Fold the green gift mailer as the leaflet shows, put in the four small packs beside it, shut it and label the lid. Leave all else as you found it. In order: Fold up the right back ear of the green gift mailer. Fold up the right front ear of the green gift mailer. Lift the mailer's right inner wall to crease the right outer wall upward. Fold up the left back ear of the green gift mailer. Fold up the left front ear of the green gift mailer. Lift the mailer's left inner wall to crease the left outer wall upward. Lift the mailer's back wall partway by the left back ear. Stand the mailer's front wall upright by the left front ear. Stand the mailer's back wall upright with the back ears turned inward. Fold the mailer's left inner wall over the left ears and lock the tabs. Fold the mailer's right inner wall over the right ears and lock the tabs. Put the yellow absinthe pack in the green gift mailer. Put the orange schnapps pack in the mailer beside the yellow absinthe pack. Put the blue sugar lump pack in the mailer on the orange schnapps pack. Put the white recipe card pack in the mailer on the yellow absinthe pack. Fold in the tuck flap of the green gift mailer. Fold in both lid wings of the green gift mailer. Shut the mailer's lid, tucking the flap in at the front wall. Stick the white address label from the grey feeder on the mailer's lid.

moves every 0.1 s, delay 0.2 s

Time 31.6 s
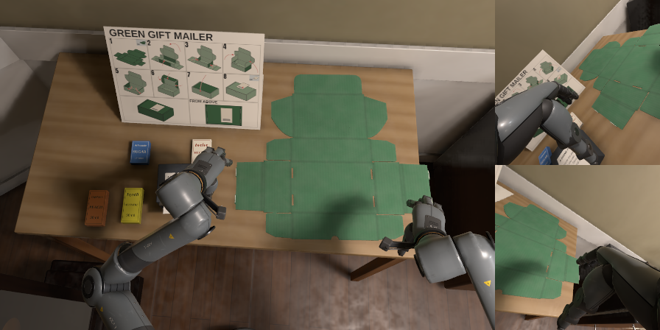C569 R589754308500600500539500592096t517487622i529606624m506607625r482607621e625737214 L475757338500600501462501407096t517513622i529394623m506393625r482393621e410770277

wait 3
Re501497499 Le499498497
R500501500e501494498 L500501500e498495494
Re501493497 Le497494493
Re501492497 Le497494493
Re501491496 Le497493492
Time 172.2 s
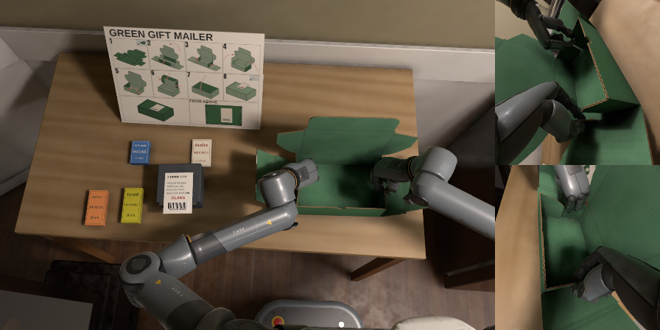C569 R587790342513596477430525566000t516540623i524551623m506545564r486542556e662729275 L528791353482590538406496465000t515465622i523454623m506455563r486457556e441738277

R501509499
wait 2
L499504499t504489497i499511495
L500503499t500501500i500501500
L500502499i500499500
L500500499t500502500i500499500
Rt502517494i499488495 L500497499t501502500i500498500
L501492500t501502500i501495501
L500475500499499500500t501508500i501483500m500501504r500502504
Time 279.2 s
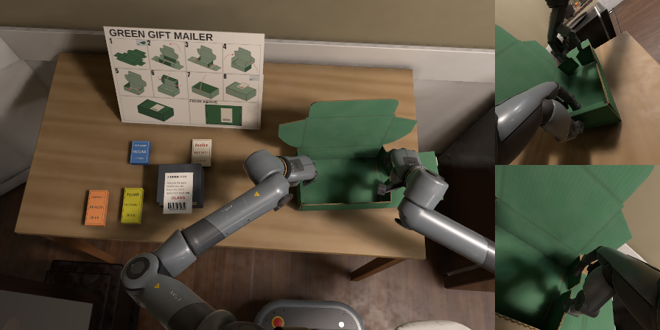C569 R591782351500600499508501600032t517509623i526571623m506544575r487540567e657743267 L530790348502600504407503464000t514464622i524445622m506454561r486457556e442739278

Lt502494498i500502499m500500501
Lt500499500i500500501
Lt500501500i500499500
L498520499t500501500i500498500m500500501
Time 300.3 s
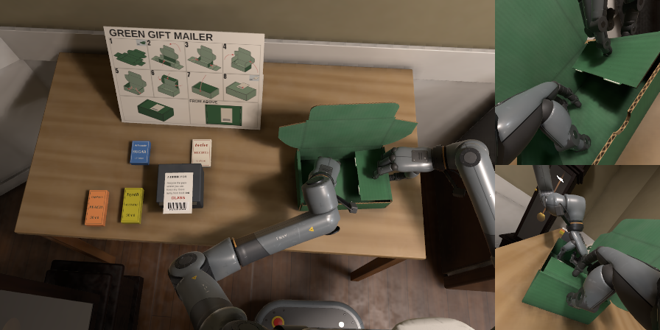C569 R587785350461592498409462515018t517522623i526570625m506544573r487540565e646756265 L549799351501600501468501405037t515491623i527419624m506456573r487460565e463756280

R495507503499506482500m500500497r500501498
R495507503499507483500i500498500m500500497r500500497
R496508503500507483500t500503500i500501501m500500497r500500497
R496509504500507482500t500502500i500502501m500500499r500500499
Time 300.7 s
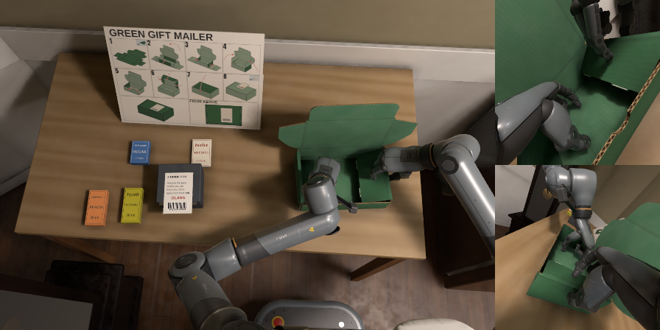C569 R586787350487599499403487521017t517523623i525567624m506544569r487541562e649752267 L549799351501600501469501405037t515491623i527419624m506456573r487460565e463756280

R496509503500505482500i500502500
R497508503500503483500t501502500i500502500m500500502r500500502
R498506502500502489500t501502500m500500503
Rt501502500r500500502
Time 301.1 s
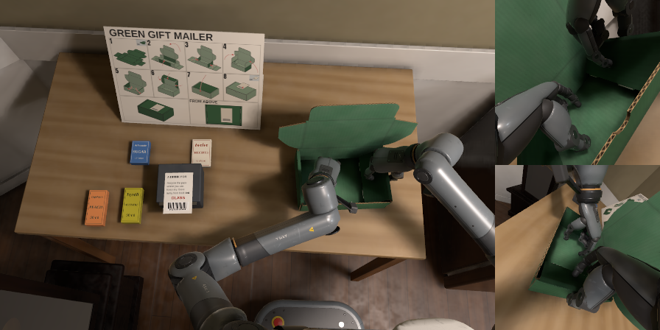C569 R586789351512599500405512528019t516521623i526569624m506544568r487541561e649749271 L549799351501600501469501405037t515491623i527419624m506456573r487460565e463756280

R500504502500500499500m500500502r500500502
Rt501502500m500500502
Rt502506499i500497500r500500502
R502504502t502515497i499490498r500500501
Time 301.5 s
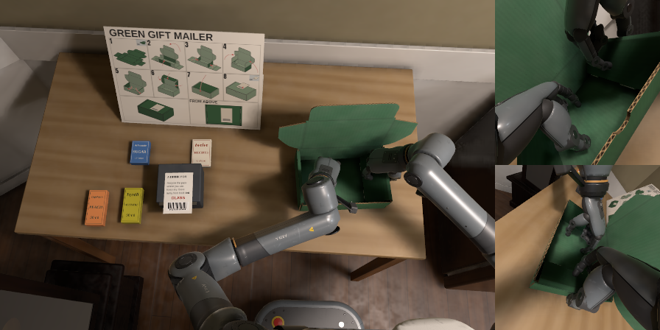C569 R585789351519598501406518529021t516520624i526571625m506544571r487541563e648749274 L549799351501600501469501405037t515491623i527419624m506456573r487460565e463756280

R503503503t502516497i499489498m500500499r500500499
R503503503t502516497i499488497m500500498
Rt501516497i499489497r500500498
R501502502t501516496i499489497m500500498
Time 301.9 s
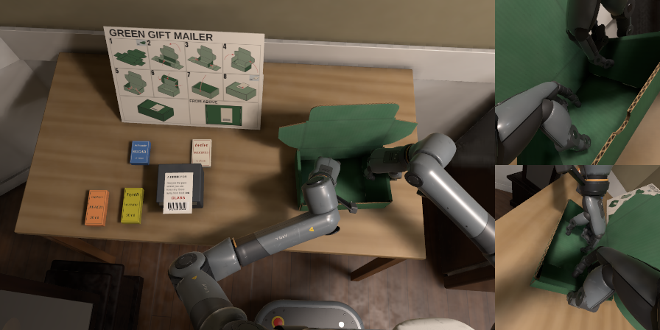C569 R586789351519598501406518529015t517524623i525566624m506544572r487541564e648749273 L549799351501600501469501405037t515491623i527419624m506456573r487460565e463756280

R501502502t501517496i499490497r500500499
R501502502t501518495i499490497
Rt501519495i499490497r500500499
R500501502499500501500t502519494i499489496m500500499
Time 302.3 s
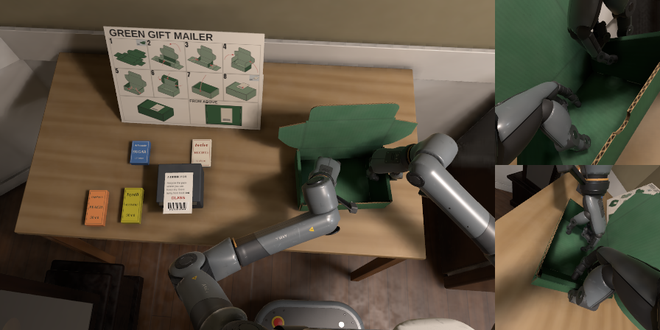C569 R587789351519598501406518529008t517528623i525561623m506544569r487541562e649748273 L549799351501600501469501405037t515491623i527419624m506456573r487460565e463756280

R500501502499500502500t502520494i499488496
R501501502500500503500t502520493i499487495r500501499
R501501502500500503500t503521493i499485495
R501501502499500503500t503522492i499483493m500500499
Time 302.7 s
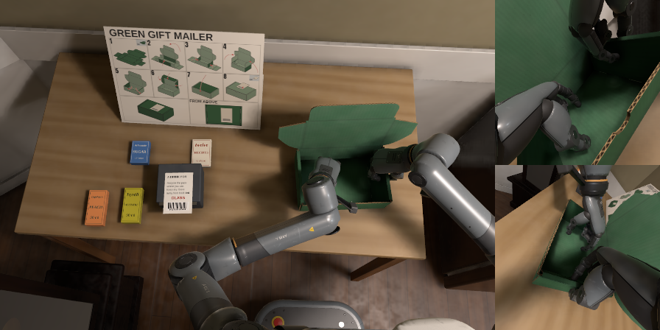C569 R588789351518598500406517530004t516531622i525560623m506544568r487541561e649748272 L549799351501600501468501405037t515491623i527419624m506456573r487460565e463756280

R502501502499500504500t503523492i499482493r500500499
R502501501499500504500t503524491i498480491
R502500501499500503500t503525491i498479491m500500499
R502501502500500502500t503525490i498477489
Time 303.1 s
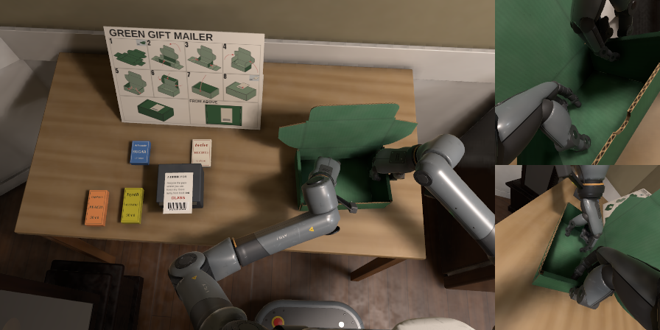C569 R588789351512599500405512530003t516533622i525560624m506544568r487542560e650749271 L549799351501600501468501405037t515491623i527419624m506456573r487460565e463756280

R502501502500500502500t504526490i498476489
Rt504527489i498474488r500500499
Ri498473487m500500499
R501501502t505528488i498472486
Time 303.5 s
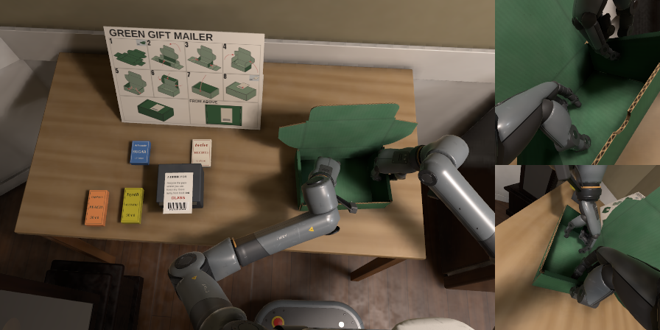C569 R588789350509600500405508530002t515534622i525561624m506544567r487542560e650749269 L549799351501600501468501405037t515491623i527419624m506456573r487460565e463756280

Rt505529487i498471485
hold
Rt505530486i497469484r500501499
R501501502500499501500
R502501502499499504500t505532485i497468482m500501499
R503501502499500507500
R503500502499500508500t506533484i497466481
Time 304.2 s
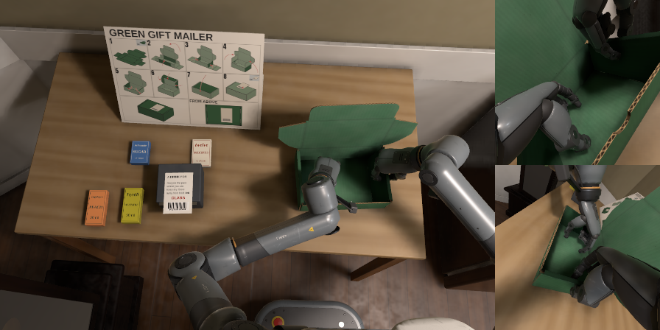C569 R589789350508600500405507530001t515535622i525560624m506544566r487542558e650749269 L549799351501600501468501405037t515491623i527419624m506456573r487460565e463756280

R503500502499499509500t506533483i497465480m500500499r500500499
R502500503500499510500t507535482i497463478
R502500503500500509500
Rt507536481i497462476m500500499
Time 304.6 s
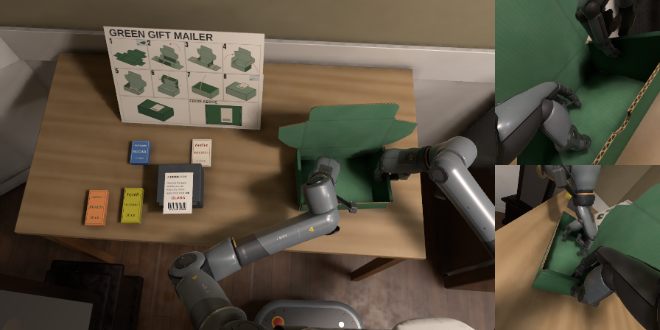C569 R589789350496600499405497530000t515536622i525560624m506545565r487543558e651750266 L549799351501600501468501405037t515491623i527419624m506456573r487460565e463756280

hold
R500500503500499501500
hold
hold
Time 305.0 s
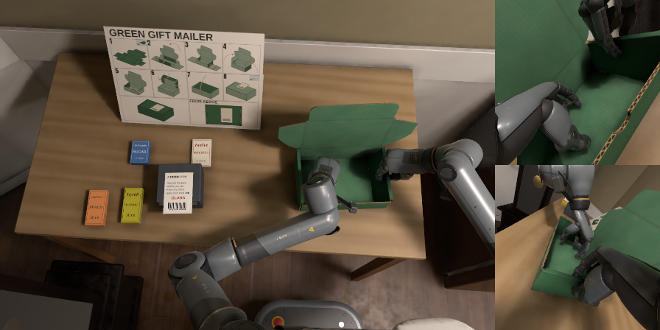C569 R589789350488599499405489530000t514537622i525560625m506545564r486542557e651751264 L549799351501600501469501405037t515491623i527419624m506456573r487460565e463756280

R499500503500499498500t506527487i498469483
R499500503500499496500t502510497i499489496
R497501504500500493500t500499500i500501500
R495502504500500490500i500501500
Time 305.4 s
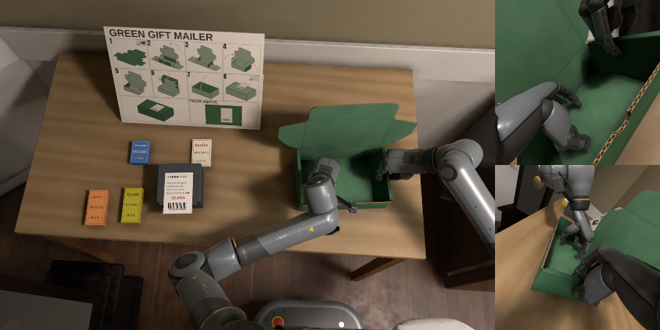C569 R589788350489599499405489530000t514537622i525560625m506545564r486542557e651751265 L549799351501600501469501405037t515491623i527419624m506456573r487460565e463756280

R494504503500499487500t499499500i500502500
R493506503500499486500t500500499i500502500
R493508503500500486500t500495500i500505500m500500502r500499501
R493510503500500486500t502489500i501511500m500499505r500499505
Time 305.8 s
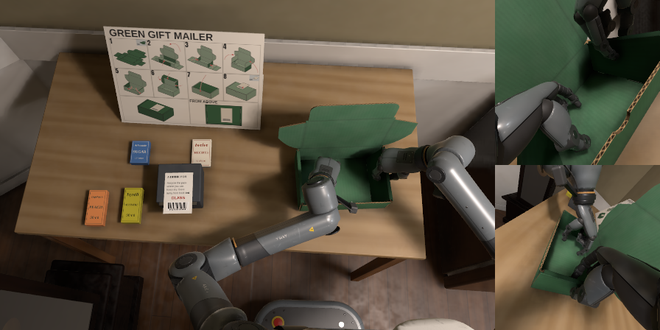C569 R588789351503600500404503529005t514532623i525563625m506545564r486542557e650750268 L549799351501600501469501405037t515491623i527419624m506456573r487460565e463756280

R494511503500500487500t503488500i501512499m500498507r500498506
R495511503501500488500t504490500i501510499m500499507r500498506
R497510502501500490500t502496500m500500506r500499505
R498509502500500492500t500501500
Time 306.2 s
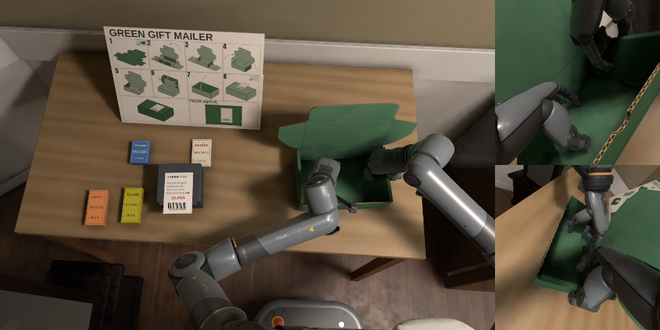C569 R586792351523597500407522529020t515522623i526574625m506544568r487541561e648748274 L549799351501600501469501405037t515491623i527419624m506456573r487460565e463756280

R499509502t500514499i499491500
R499508502t502530494i498474495m500500498r500501499
Rt505543485i497462487m500500497r500500497
R499507502499500500500t506542484m500500497r500500497
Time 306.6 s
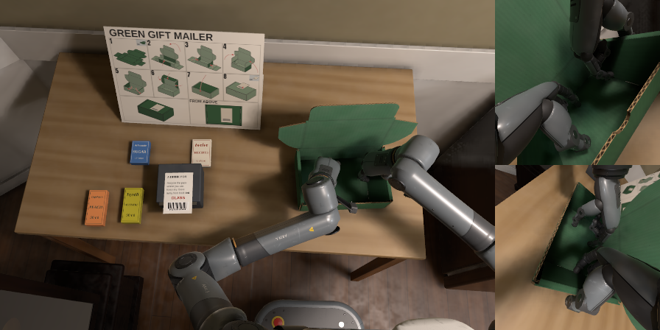C569 R586794352534594501410532530027t516517623i526577624m506544574r487540565e645748277 L549799351501600501469501405037t515491623i527418624m506456573r487460565e463756280

Rt505531490i499482493m500500497r500500497
R499507502t503523494i499489497m500500497r500500497
Rt503515497i500497499m500500497r500500498
Rt503516496m500500497r500500498
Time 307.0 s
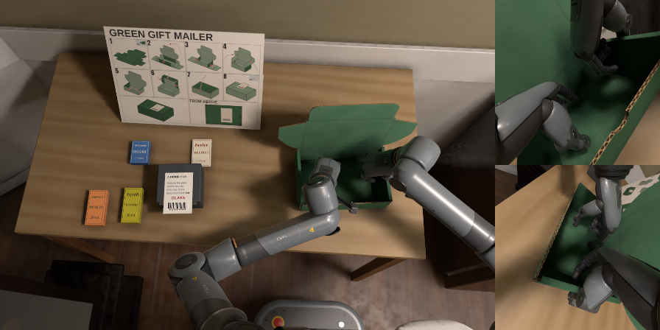C569 R586794351533594502409531529012t516525622i525564622m506544571r487543564e646748276 L549799351501600501468501405037t514490623i527418625m506456573r487460565e463756280

Rt504529490i499484494m500500497r500500498
R499507502t506538484i498475489m500500497r500500498
Ri498474488r500500498
R499506501m500501498r500500498
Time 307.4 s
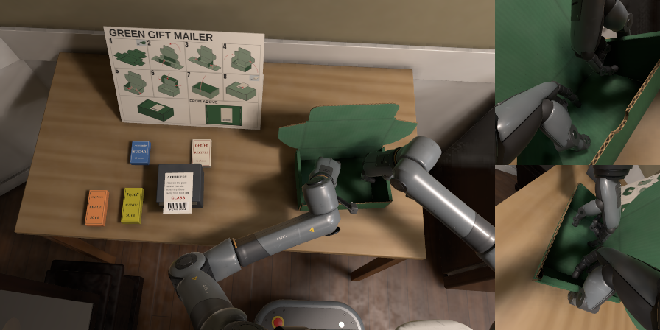C569 R587794351533594502409531529012t516525622i525565623m506544567r486544561e646748276 L549799351501600501468501405037t514490623i527418624m506456573r487460565e463756281

R500506501
R500505501t506536485i498477489r500499499
R500505501i498479490
R500505501r500499499
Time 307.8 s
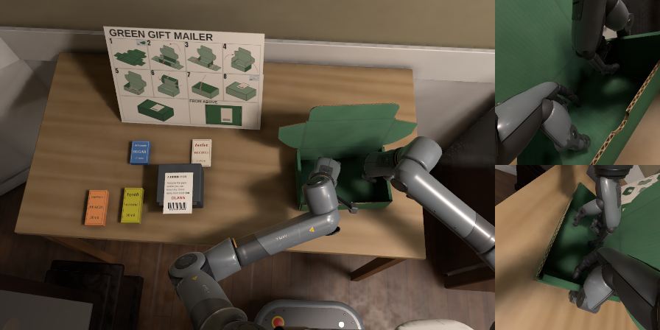C569 R587794351533594502410531529008t516528621i525561622m506545564r486545558e646748276 L549799351501600501468501405037t514490623i527419624m506456573r487460565e463756280

R500505501
R500504501r500499499
R501504500i498483492
hold
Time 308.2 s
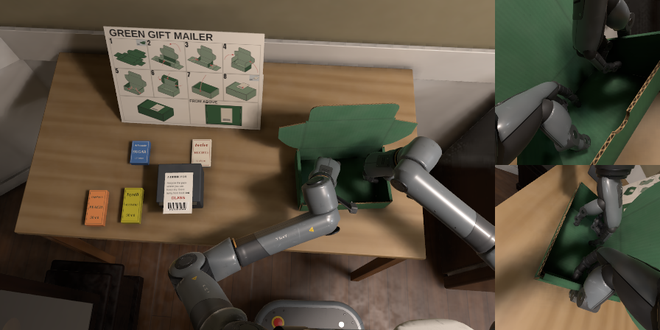C569 R587794351534594502410532528006t515529621i525558621m506545564r486544557e646748276 L549799351501600501469501405037t515491623i527419624m506456573r487460565e463756280

R501503500
hold
R501503500
hold
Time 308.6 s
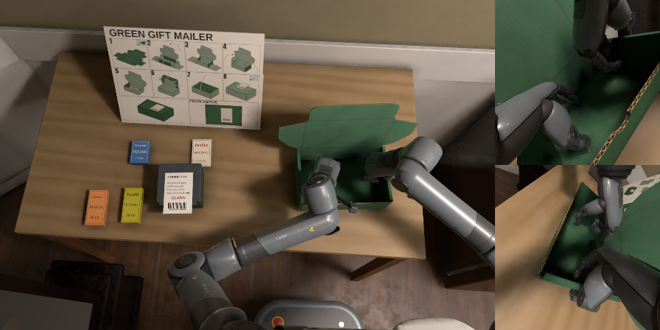C569 R588794351534594502410532528004t515530621i524557621m506545564r486544557e647748276 L549799351501600501468501405037t515491623i527419624m506456573r487460565e463756280

R501503500
hold
hold
hold
hold
Rt506533485
hold
hold
Ri499484492
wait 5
R502502500499502504500
R502501501498502508500
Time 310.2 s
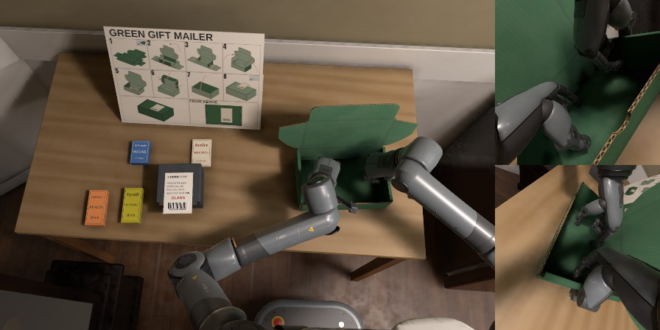C569 R588794351534594502410533528004t515531621i525557621m506545564r486544557e647748276 L549799351501600501468501405037t515491623i527419624m506456573r487460565e463756280

R503500501498503509500t506534484i499486493
R504500501499503509500i499488494
R504499502499503510500t507536483i499490495m500499499
R505499502499503510500 Lt501498500
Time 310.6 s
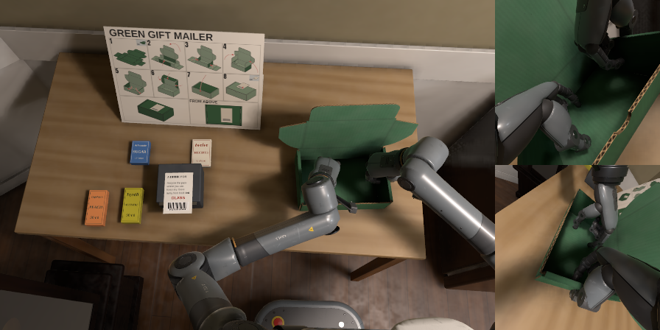C569 R588794350526596501407525528004t514530621i524554620m506546565r486544557e648748274 L549799351501600501468501405037t515491623i527419624m506456573r487460565e463756280

R504500503499502508500t508537482i500493497
Rm500498499
hold
hold
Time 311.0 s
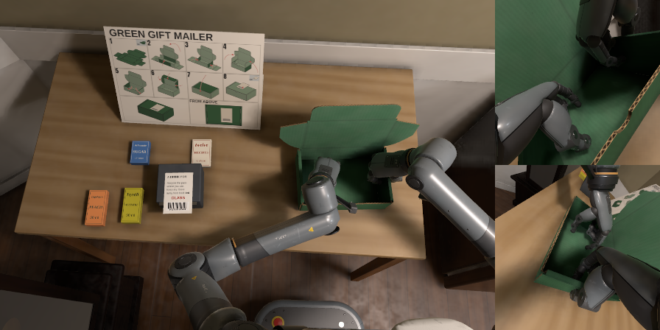C569 R588793350519598501405518527004t513529622i524552619m506548565r486544556e649749271 L549799351501600501469501405037t516490623i527418624m506456573r487460565e463756280

R503500503
hold
Rm500498500
hold
hold
R502501503i500494497
R501500503
hold
R500499503t509536482i500495498
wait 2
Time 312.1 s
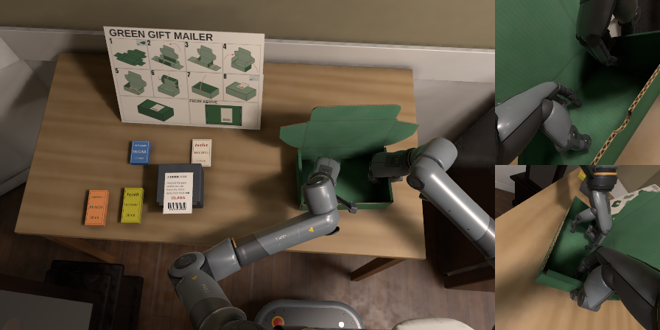C569 R588793350518598501405517528004t513530622i524552619m506548566r486544557e649749271 L549799351501600501469501405037t516491623i527419624m506456573r487460565e463756280

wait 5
Rt505520493i500498499m500499500
Rt500501500i500499500m500500501
R500499503499502503500t500499500i500501500
Rt500499500i500502500
Rt500499499i500503500
Rt500498500i500504501r500500501
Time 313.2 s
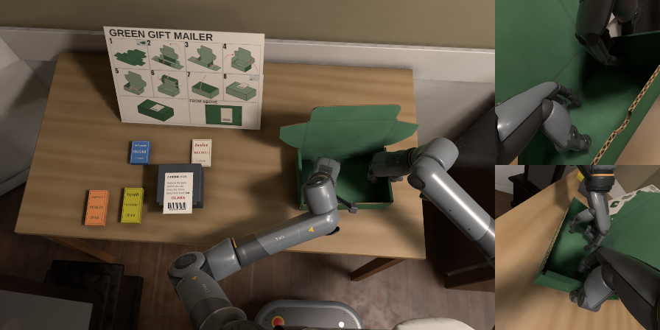C569 R588793350517599501406516529007t513527622i524553620m506549567r486544557e649749271 L549799351501600501469502405037t516491623i527419624m506456573r487460565e463756280

Rt501498500i500502501
Ri500499500
Ri500499500
hold
R501502502499498499500m500499499
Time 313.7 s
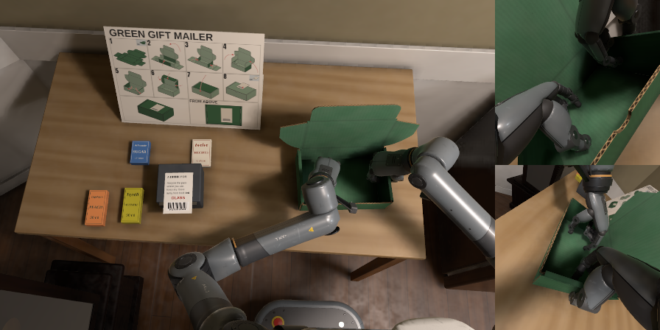C569 R588793350516599500406515529011t514525622i524556620m506549567r486543557e649749271 L549799351501600501469502405037t516491623i527419624m506456573r487460565e463756280

R501503501498495496500
R501503500498492495500
R501503500497491494500m500499500
R501503500497491494500
R501504500497490494500
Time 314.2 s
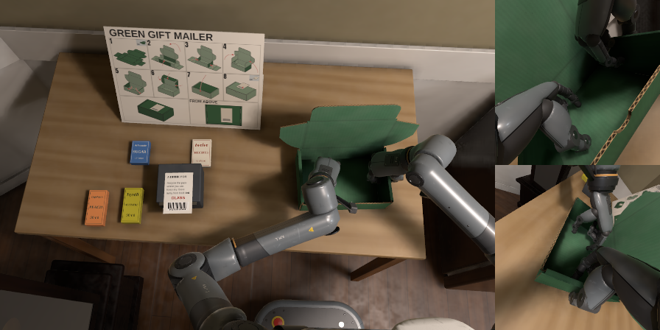C569 R588793350520598500405520522011t514525622i524556620m506548566r486543557e649748273 L549799351501600501469501405037t516491623i527419624m506456573r487460565e463756280

R501504500497490494500
R502504500497491494500i500498499m500501500
R502504500497491494500
R502504500497491494500i500497499
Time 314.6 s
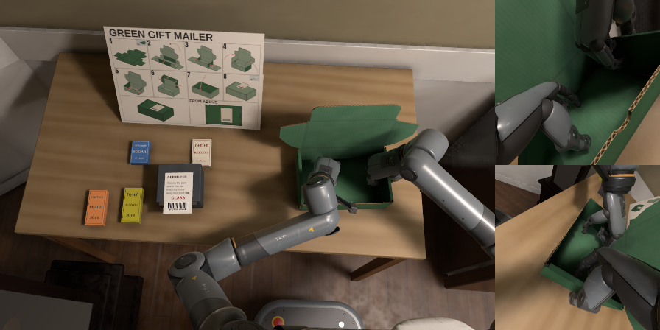C569 R588794349529596500405529508011t514525622i525557621m506547566r486543557e647746278 L549799351501600501469502405037t516491623i527419624m506456573r487460565e463756280

R503504500498493495500i500496499
hold
Ri500495499
Ri500494498
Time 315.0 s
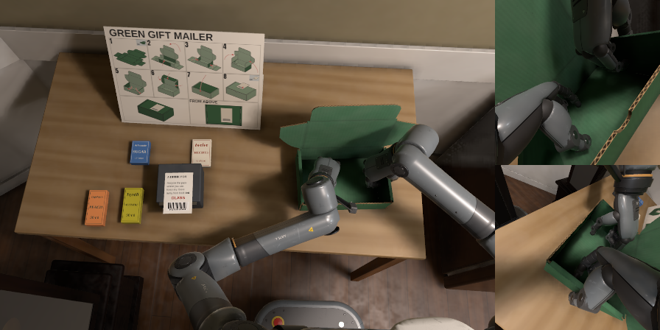C569 R588794349536593501407536495012t514525622i525558621m506548566r486543557e645744282 L549799351501600501469501405037t516491623i527419624m506456573r487460565e463756280

hold
Rt503503502i501509504m500495509r500497509
Ri501510504
Rt503504501m500497507
Rt501506500i500504501
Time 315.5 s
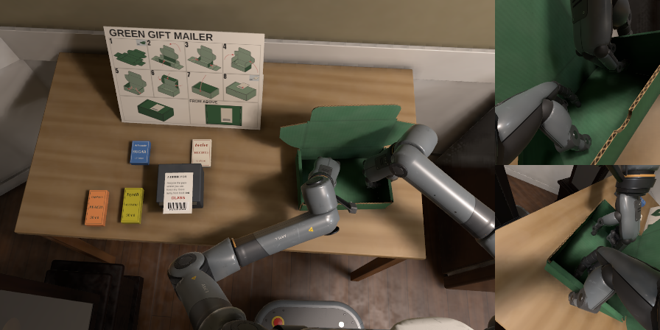C569 R588794349537593501407537495012t514525623i525559622m506547568r487542559e645744282 L549799351501600501469502405037t516491623i527418624m506456573r487460565e463756280

Rt500507500i500501500
hold
Rt500501500i500498500
Rt502515494i499483495m500500498r500500499
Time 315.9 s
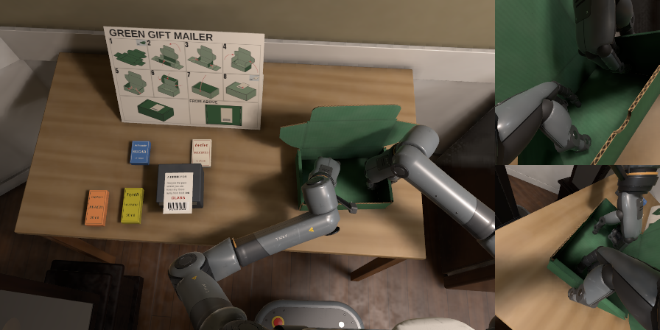C569 R589794348537593501407537495009t517531624i525569625m506544575r487541566e645744282 L549799351501600501469502405037t516491623i527419624m506456573r487460565e463756280

Rt504530486i498469487m500500497r500500497
Rt506538479i497461479
Rt505536481i497468482m500500497r500500497
Rt505536481m500500497r500500497
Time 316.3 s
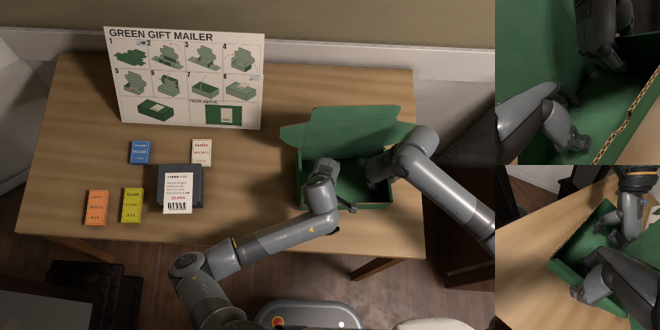C569 R590795348537593500407537495000t517537622i525559622m506544573r487541565e645744282 L549799351501600501469502405037t516491623i527419624m506456573r487460565e463756280

Rt505536480m500500497r500500497
Ri498472484m500500497r500500497
Rt505535481m500500497r500500497
hold
hold
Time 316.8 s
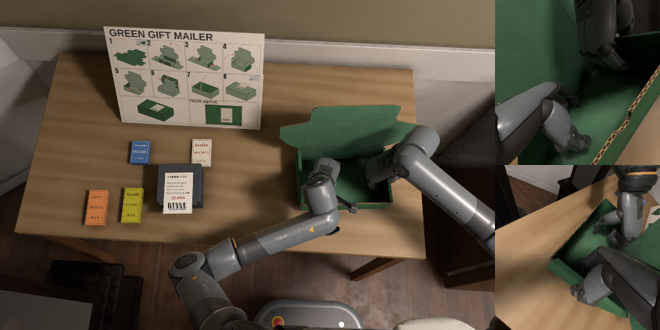C569 R590795348537593500407537495000t517537622i525558622m506545569r487543563e645744282 L549799351501600501469502405037t516491623i527419624m506456573r487460565e463756280

Rm500500497r500500497
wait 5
Rm500500498r500500498
hold
hold
R499502502
R499504502
R499506502
R499509502
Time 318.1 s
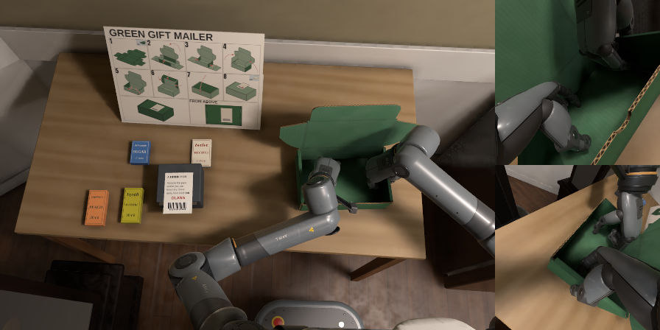C569 R590795348536593500407536495000t517537622i525558622m506547565r486545559e645744282 L549799351501600501469502405037t516491623i527419624m506456573r487460565e463756280

R499511502
R499513502m500499499r500499499
R499515502i498471483
R500516502
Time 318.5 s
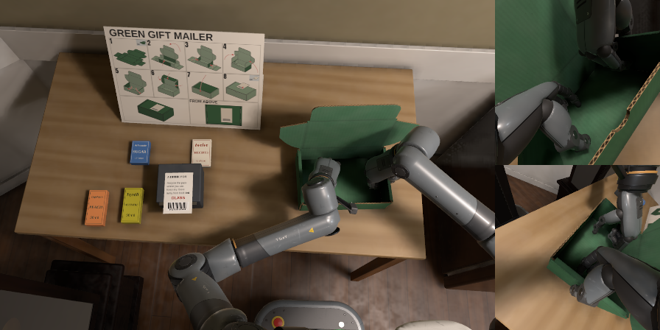C569 R589795348536593501407536495000t517537622i525557622m506546565r486544558e645744282 L549799351501600501469502405036t515490623i527418624m506456573r487460565e463756280

Rm500499499r500499499
hold
hold
Rt505532485i498479489r500500499
Rt504525490i499485494m500500499
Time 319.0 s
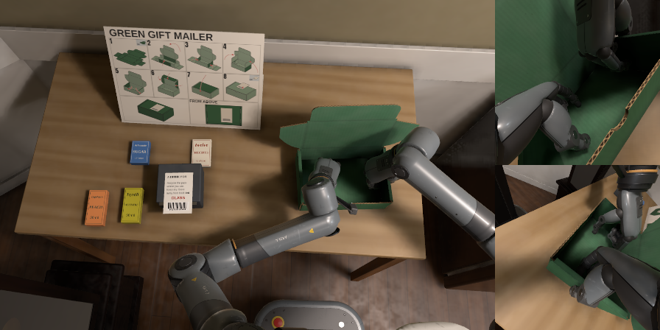C569 R589796348535594501407535496000t516535622i524555621m506545563r486543557e645744281 L549799351501600502469502405035t515489623i527418624m506456573r487460565e463756280

R501511502t503518494i500491497
R500507502t502515496i500495499
R500504501t502512497i500497500
R500501501t501511497i500499500
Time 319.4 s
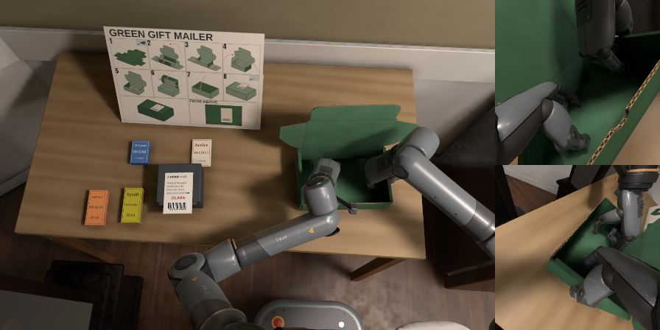C569 R589796348536593501407536495000t517534622i524556621m506545563r486544557e645745281 L549799351501600501469502405035t515489623i527419624m506456573r487460565e463756280

R500496502499499499500t501509497i500499500
R499492502500500501500t501508498i500499500
R499489503501503503500t501507498i500499500m500499500
R500489503502506506500t501506498
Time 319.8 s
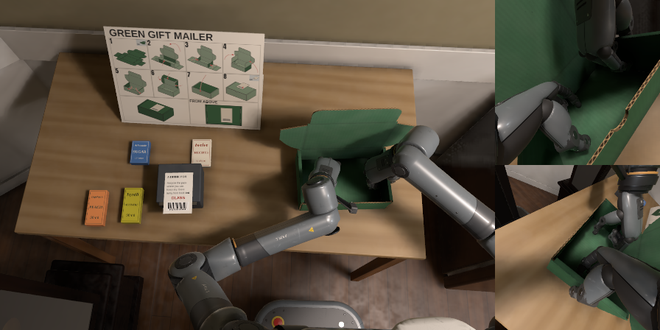C569 R589795348536593500407536494001t517534623i525558623m506546563r486543556e645744282 L549799351501600501468502405036t515491623i527420624m506456573r487460565e463756280

R500492502502508509500t501506499
R501495502502510512500t501506499i500497499
R501496503502513514500
R502497503502515514500t501507498
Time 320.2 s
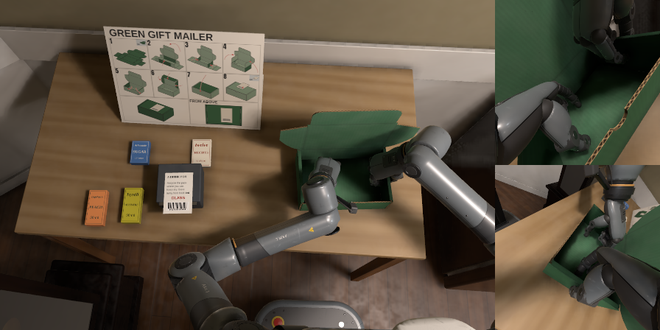C569 R589791349525597500403525504001t517534623i525558623m506545563r486543556e648744278 L549799351501600501468502405036t515491623i527420624m506456573r487460565e463756280

R502498503501515515500t500507498
R502499503500514515500
R501500503500509509500
R500501503500503503500
